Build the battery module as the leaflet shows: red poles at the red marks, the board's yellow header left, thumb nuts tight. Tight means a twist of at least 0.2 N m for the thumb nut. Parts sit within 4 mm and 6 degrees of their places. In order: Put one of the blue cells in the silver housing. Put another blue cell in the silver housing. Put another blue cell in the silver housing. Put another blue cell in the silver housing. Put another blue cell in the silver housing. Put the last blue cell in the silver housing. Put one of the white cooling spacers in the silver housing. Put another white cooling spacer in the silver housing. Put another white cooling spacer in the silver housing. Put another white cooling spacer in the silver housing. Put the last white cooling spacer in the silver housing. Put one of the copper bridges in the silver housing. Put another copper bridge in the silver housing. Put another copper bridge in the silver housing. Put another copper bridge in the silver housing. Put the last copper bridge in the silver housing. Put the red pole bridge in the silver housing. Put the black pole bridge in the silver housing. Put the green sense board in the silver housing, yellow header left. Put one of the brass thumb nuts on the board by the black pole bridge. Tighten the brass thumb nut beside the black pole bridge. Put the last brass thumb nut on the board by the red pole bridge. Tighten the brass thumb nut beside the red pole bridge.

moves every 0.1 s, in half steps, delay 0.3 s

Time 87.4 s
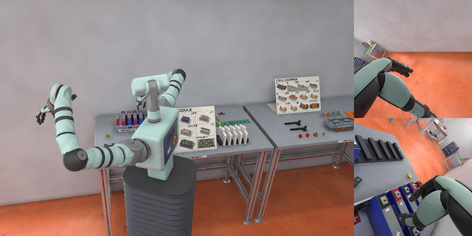C532 R446781736496600504424499435018t513518605i513560605m506537559e513704711 L367694540500600500596500471081t513510603i518411604m503410605e414692476

R514502452500436504500
R513506454500438504500
R514508456500438504500
R511508457500438504500
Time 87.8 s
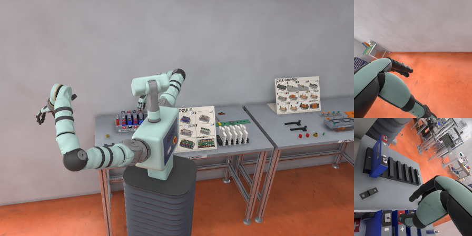C532 R448780726491600503463499407018t513518605i513560605m506537562e511704712 L367694540499600500596501471081t513510603i518411604m503410605e415692476

R511508457500438504500
R513508458499438504500
R513508458499438504500
R513508460499440504500
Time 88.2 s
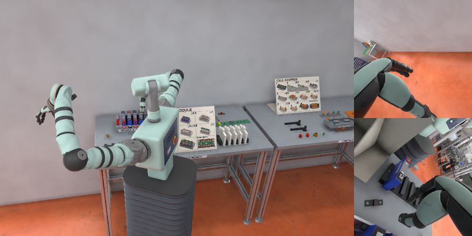C532 R450783717487599498510500400018t513518605i513560605m506537562e509706713 L367694540499600500596500471081t513510603i518411604m503410605e415692476

R511508459497440503500
R511508457497440503500
R511508457497440503500
R511510457497440503500
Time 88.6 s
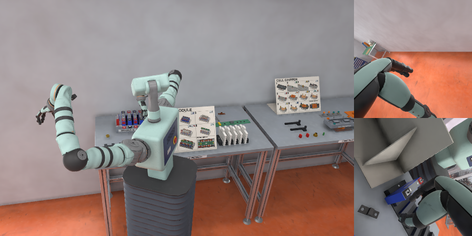C532 R453785707486599490555499416018t513518605i513560605m506537562e505708714 L367694540499600500596501471081t513510603i518411604m503410605e415692476

R512510455497438503500e475506506
R513510454497438503500e473506505
R514510452496440500500e468512505
R515512448496440500500e468512505
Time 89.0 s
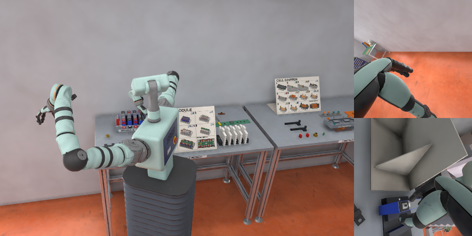C532 R455788698490598482587500451018t513518605i513560605m506537562e500710716 L367694540499600500596500471081t513510603i518411604m503410605e415692476

R514512444496440500500
R515512442496444500500
R515510448496454500500
R512508455496466499500
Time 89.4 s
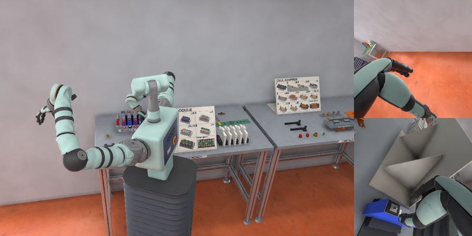C532 R458791686499597477600500496018t513518605i513560605m506537562e493713717 L367694540500600500596500471081t513510603i518411604m503410605e414692476

R508504473498482499500
hold
hold
hold
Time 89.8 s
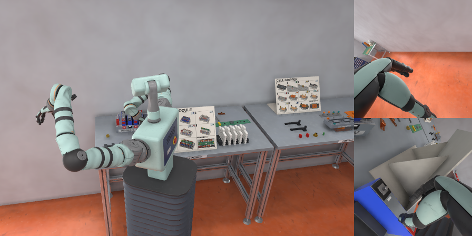C532 R460794677506597475597500523018t513518605i513560605m506537562e486716717 L367694539499600500596500471081t513510603i518411604m503410605e414692476

hold
hold
R502500501
hold
R502500501
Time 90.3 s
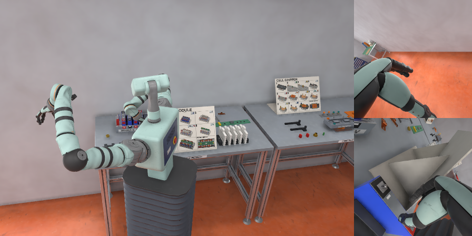C532 R460794677506597475597500523018t513518605i513560605m506537562e486716717 L367694540499600500596501471081t513510603i518411604m503410605e415692476

hold
hold
R503508499t500498500i500502500
R503518499
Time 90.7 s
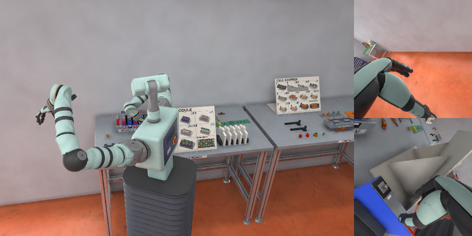C532 R460794677506597475597500523018t513518605i513560605m506537562e486716718 L367694539499600500596500471081t513510603i518411604m503410605e415692476

R501522498
R500524500
R502524501
R503520499
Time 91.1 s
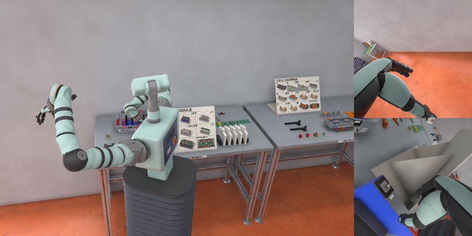C532 R460797677506597475597500523020t513517605i513562605m506537562e484718718 L367694539499600500596501471081t513510603i518411604m503410605e415692476

R503510499
hold
hold
Rt500503500i500497500
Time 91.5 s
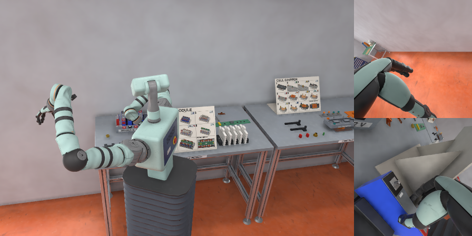C532 R460802677506597475597500523021t513516605i513562605m506537562e483721718 L367694540499600500596500471081t513510603i518411604m503410605e415692476

Rt500506500i500495500
Ri500495500
Rt500505500i500495500
Rt500499500
Rt501507498i501492498m500500499
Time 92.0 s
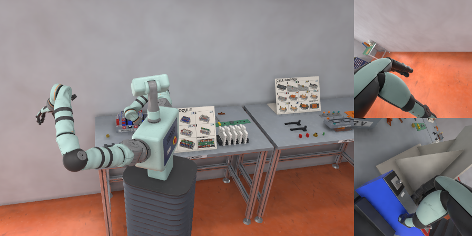C532 R460802677506597475597500523016t513520605i513559606m506537562e483721718 L367694539499600500596501471081t513510603i518411604m503410605e415692476

Rt501515496i502485496m500500497
Rt502521493i503480493
Rm500500497
Rt502521494i503480493m500500497
hold
Rm500500497
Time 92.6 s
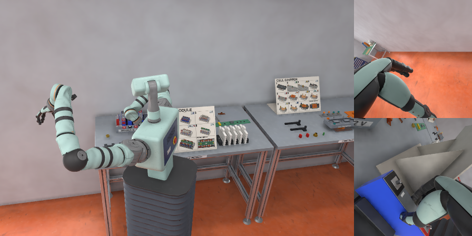C532 R460803677506597475597500523012t513522604i514556605m506537559e483721718 L367694539499600500596501471081t513510603i518411604m503410605e415692476

hold
R502496501
R502484501m500500498
R502468501
R502450501
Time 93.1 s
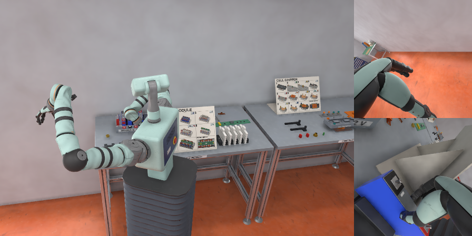C532 R460802677506597475597500523012t513523605i515556606m506537556e483721718 L367694539499600500596501471081t513510603i518411604m503410605e415692476

R502428501t501520493m500501498
R502412507
R499406519
R497412544
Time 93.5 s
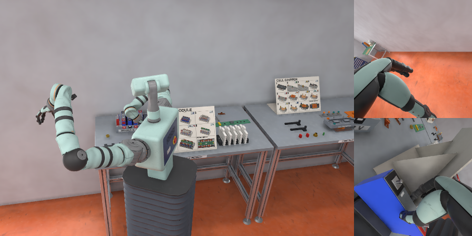C532 R460795678506597475597500523012t514523605i515556606m506537554e487716717 L367694540500600500596500471081t513510603i518411604m503410605e415692476

R494424568499502497500
R492444585
R490462596500502500500
R488474602502502501500
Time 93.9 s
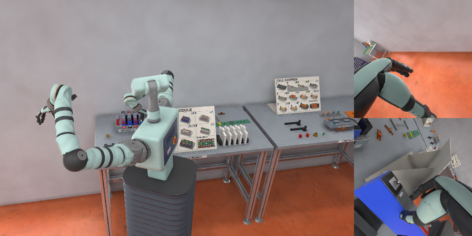C532 R460776685505597475597500523012t514523605i515556606m506538553e497707715 L367694539499600500596501471081t513510603i518411604m503410605e415692476

R490482603
R492484604
R492484604503500499500
R490486603
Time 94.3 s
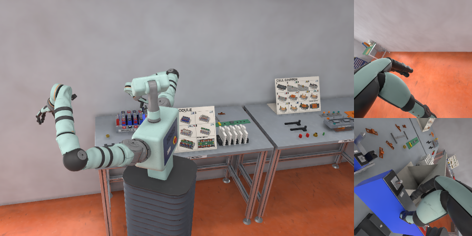C532 R457769707505596473598501520012t514523605i515556606m506538553e502705714 L367694540499600500596501471081t513510603i518411604m503410605e415692476

R490492603504500500500t503520493
R489504598
R492520586504500500500
R496538558e462520505
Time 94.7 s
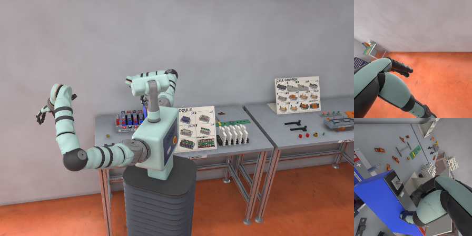C532 R456768730505596473598500520012t514523605i515556606m506538553e497707715 L367694540499600500596501471081t513510603i518411604m503410605e415692476

R500550530e473522505
R501546509504500501500e481524506
R502536501e489516502
R503526497
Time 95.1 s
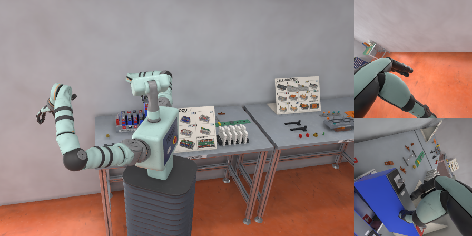C532 R454775747505596473598500519012t516523605i515556606m506538553e489711717 L367694540499600500596501471081t513510603i518411604m503410605e415692476

R503518497
R501506498
R501496498
hold
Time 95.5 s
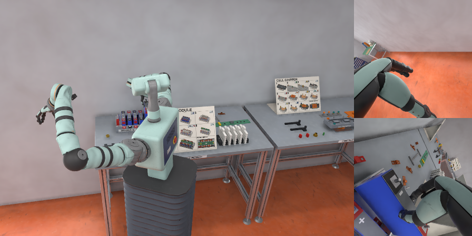C532 R454784748505596474598500519012t516523605i515556606m506538553e487715717 L367694540499600500596501471081t513510603i518411604m503410605e415692476

hold
R503492491502496501500t499520493
R503496486500492500500
R502500490500494500500
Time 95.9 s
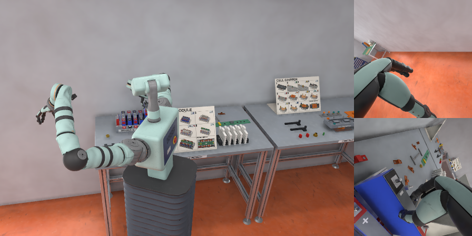C532 R454786748505596474598500519012t516523605i515556606m506538553e487715717 L367694540499600500596500471081t513510603i518411604m503410605e415692476

R500502494
R500502494
R503498491
R504496489
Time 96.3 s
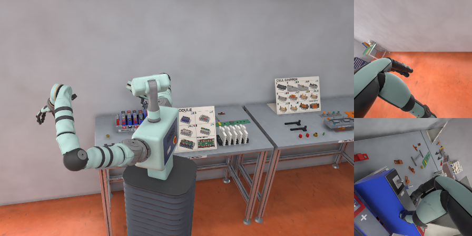C532 R454787746506597475597500523012t515523605i515556606m506538553e487715717 L367694540499600500596500471081t513510603i518411604m503410605e415692476

R505498487
R503502486
R502510490
R500514494
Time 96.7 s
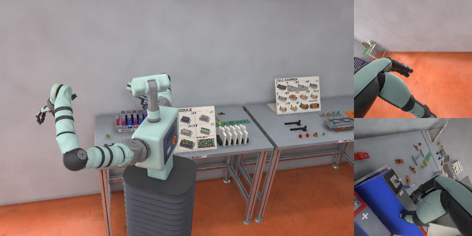C532 R454788746506597475597500523012t516523604i516557606m506538553e488715717 L367694540499600500596500471081t513510603i518411604m503410605e415692476

R500516496
hold
R504504489
hold
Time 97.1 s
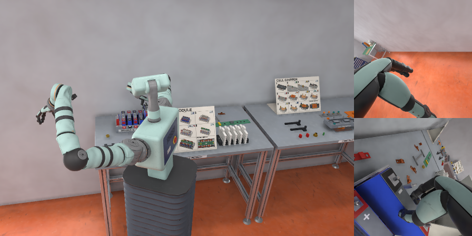C532 R454790746506597475597500523011t517524604i516557606m506538553e487716718 L367694540499600500596500471081t513510603i518411604m503410605e415692476

hold
R503490486
R503478486
R504472489
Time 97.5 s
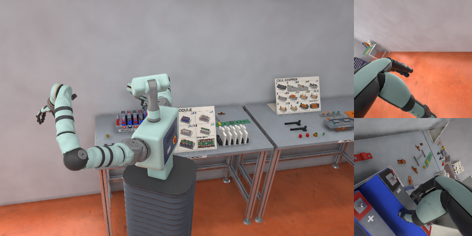C532 R454791747506597475597500523011t518524604i516557606m506538553e487717718 L367694540499600500596500471081t513510603i518411604m503410605e415692476

R502468494
R501476498
R501486498
hold
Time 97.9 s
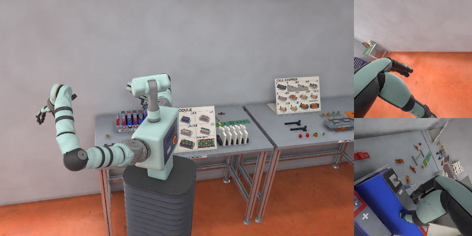C532 R454787746506597475597500523012t515523604i515557606m506538553e488715717 L367694540499600500596500471081t513510603i518411604m503410605e415692476

hold
Rt501519493
hold
R502488494
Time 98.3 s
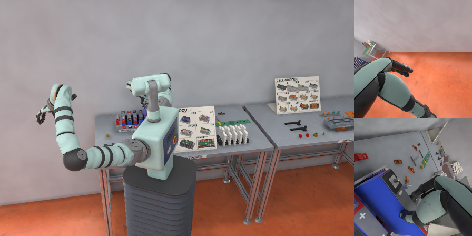C532 R454786746506597475597500523012t515523604i515557606m506538553e488714717 L367694540499600500596500471081t513510603i518411604m503410605e415692476

R503488492
hold
hold
hold
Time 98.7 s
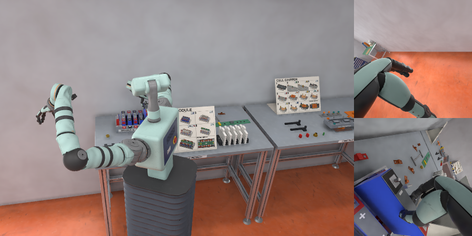C532 R454786745506597475597500523012t515523604i515557606m506538553e488714717 L367694540499600500596500471081t513510603i518411604m503410605e415692476

R499496504501504498500t502520493
R499500508501508498500
R500504504501506498500
R501504498
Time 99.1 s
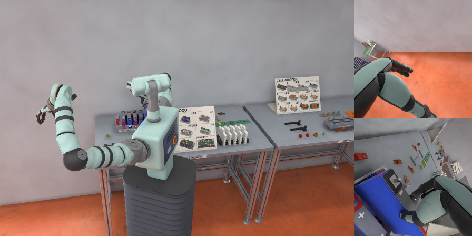C532 R454786746506597475598500522012t515523604i515557606m506538553e488715717 L367694540499600500596500471081t513510603i518411604m503410605e415692476

R503500492
R504498489
R503496486
R502494488
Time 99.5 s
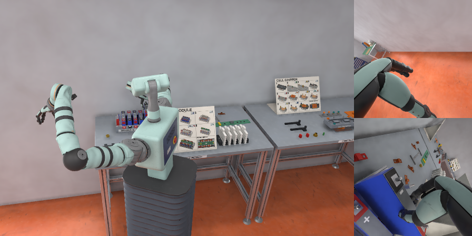C532 R454788747506596474598499519012t517523604i515557606m506538553e486716718 L367694540499600500596500471081t513510603i518411604m503410605e415692476

R503496492
R502500494
R500502500
R500502504
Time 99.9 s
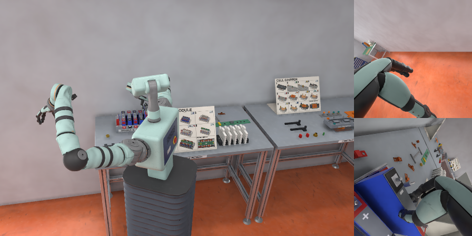C532 R454789745506597475598499519012t517523604i515557606m506538553e487716718 L367694540499600500596501471081t513510603i518411604m503410605e415692476

R502498501
hold
R501492496
hold
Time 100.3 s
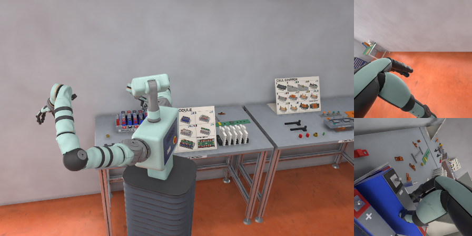C532 R454792746506596474598499519012t516523604i515557606m506538553e486718718 L367694540499600500596500471081t513510603i518411604m503410605e415692476

hold
R501496498
R502504501
R502512501
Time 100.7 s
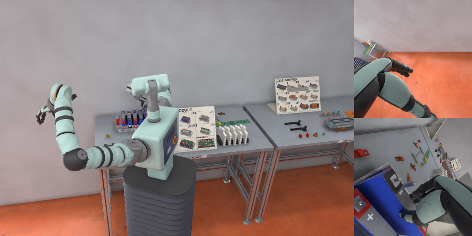C532 R454792746506596474598499519012t516523604i515557606m506538553e486718718 L367694540499600500596500471081t513510603i518411604m503410605e415692476

R503518499
R501516496
R501510496
R503506497
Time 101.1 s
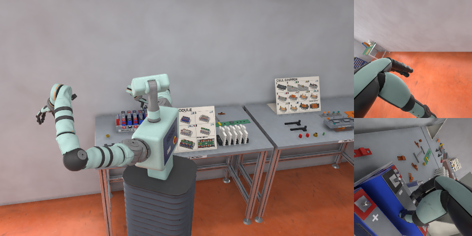C532 R454796746506596474598499519012t516523604i515557606m506538553e484720718 L367694540499600500596500471081t513510603i518411604m503410605e415692476

R501506498
R501504498t502520493
R501502496
hold
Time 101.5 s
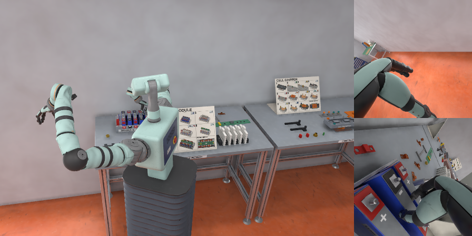C532 R454801746506596474598499519012t516523604i515557606m506538553e483722718 L367694540499600500596500471081t513510603i518411604m503410605e415692476

hold
hold
R503496497t501510497i500489497
Rt499500500i500500501
R501494496t500499500i500501500
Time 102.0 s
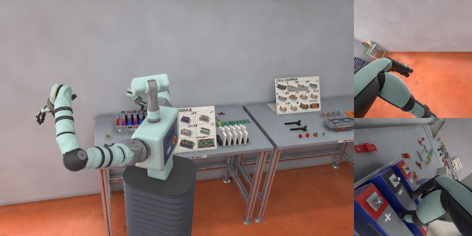C532 R454802746506596474598499519012t517523604i515557606m506538553e483723718 L367694540499600500596500471081t513510603i518411604m503410605e415692476

R501490496t500499500i500502500
R501474496t500499500i500502499
R503456499502504501500t500498500
R503442497502522501500m500500501
R504436495504540501500t498498500i499500500m500499504
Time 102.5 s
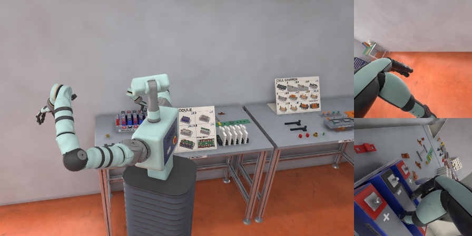C532 R454799746506597475598499519015t517521604i515559606m506538553e484722718 L367694540499600500596500471081t513510603i518411604m503410605e415692476

R506438496506552500500t497499500i498500500m500498506
R506444496507558498500t497499500m500498506
R507450494505558498500m500499506
R505454493504556500500i499500500
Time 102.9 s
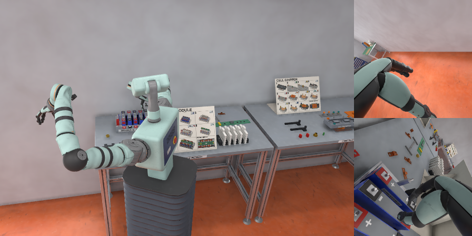C532 R454786746499597478600499492017t515519604i515560606m506537556e487716718 L367694540499600500596501471081t513510603i518411604m503410605e415692476

R504456495505558498500t499500500
R505456493506558496500
R505458493506556496500
R505460493503558497500
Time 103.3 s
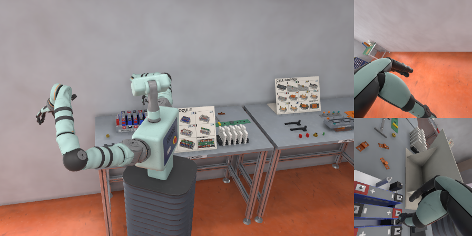C532 R455776745492598484586499449017t513519604i513560606m506536562e490713717 L367694540499600500596500471081t513510603i518411604m503410605e415692476

R504460495503558497500
R504458495504556495500
R505458493502558494500
R503458492502558494500
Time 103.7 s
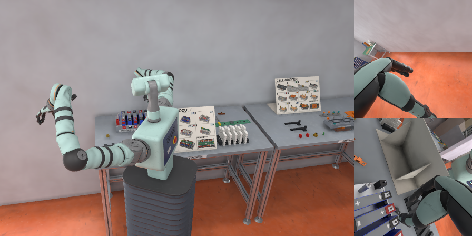C532 R455768744489599493555500416017t513519604i513560606m506536562e495711717 L367694540499600500596500471081t513510603i518411604m503410605e415692476

R504458495502558494500
R504456495500558494500
R505454493500558494500
R505452493500556494500
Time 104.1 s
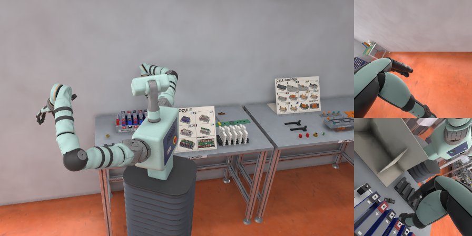C532 R455759744492600499513500401017t513519604i513560606m506536562e502708715 L367694540499600500596500471081t513510603i518411604m503410605e415692476

R504448495498556495500
R502446494498552495500
R502452494498542495500
R504460495499530497500
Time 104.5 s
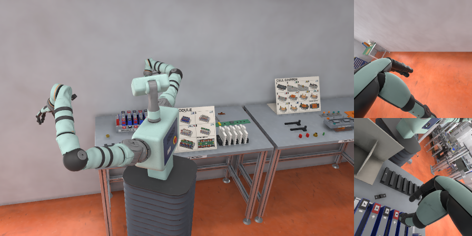C532 R456749743497600501470500405017t513519604i513560606m506536562e509703712 L367694540499600500596500471081t513510603i518411604m503410605e415692476

R504474495498516499500
hold
hold
hold
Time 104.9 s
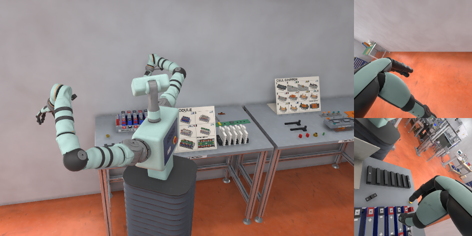C532 R457741742500600500448500415017t513519604i513560606m506536562e513701710 L367694540499600500596501471081t513510603i518411604m503410605e415692476

hold
hold
R503498499
hold
hold
